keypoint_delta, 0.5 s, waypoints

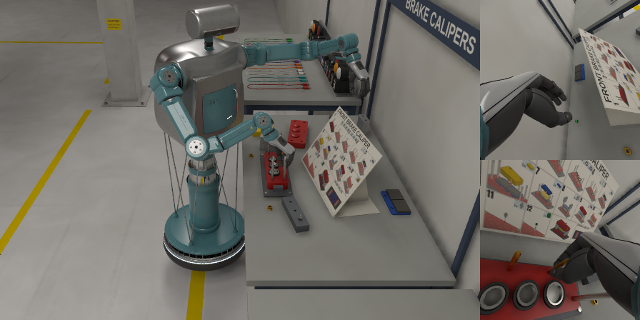R 199 992 1554, 3 100 7, 87 1 -49, 0, tips 15 36 124, 16 54 125, 7 45 62. L 510 756 1758, 0 100 0, -57 0 82, 26, tips 16 -26 124, 24 -67 125, 6 -67 125. Base. Camera 1074, 1 53 85, 100 -1 0

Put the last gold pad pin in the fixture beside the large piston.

R501504501498500498498500498t500505498i501494498m500500500 L500500504497500504503500496t500503500i500497500m500497500 B500500500
